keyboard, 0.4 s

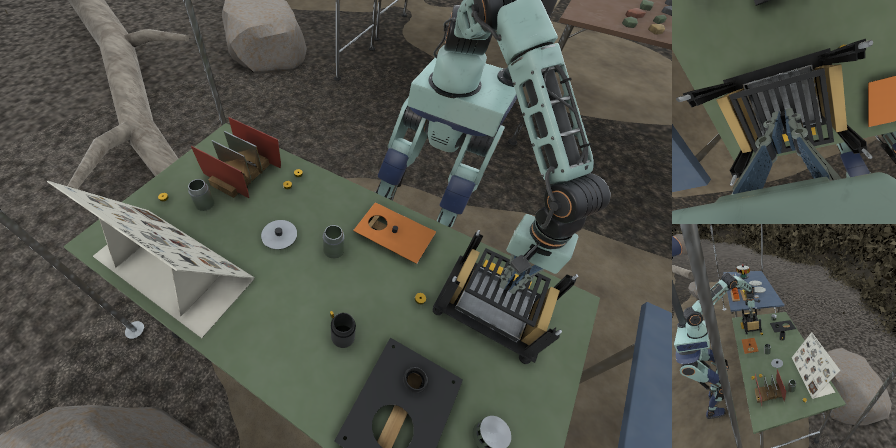R 382 721 383, 1 100 0, -84 1 55, 8. Base. Camera 866, 0 80 60, 100 0 0

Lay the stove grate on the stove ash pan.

> f41 x7
